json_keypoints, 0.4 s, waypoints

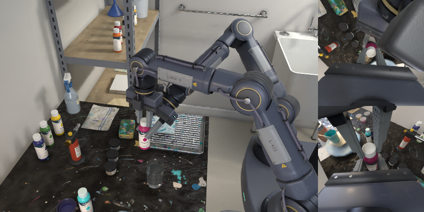R 555 -11 973, 53 64 -56, 77 -64 0, 37. L 554 -12 1022, 0 0 -100, -93 37 0, 27. Camera 401 688 1642, 12 -78 -61, -99 -16 2
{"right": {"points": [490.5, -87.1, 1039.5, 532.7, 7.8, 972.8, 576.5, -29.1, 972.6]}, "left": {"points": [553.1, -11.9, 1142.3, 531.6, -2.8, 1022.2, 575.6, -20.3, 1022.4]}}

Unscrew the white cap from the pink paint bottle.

{"right": {"points": [490.5, -86.6, 1038.1, 536.1, 5.2, 971.2, 573.1, -26.0, 971.3]}, "left": {"points": [552.9, -12.0, 1144.9, 536.7, -22.1, 1024.9, 569.4, -2.7, 1024.9]}}
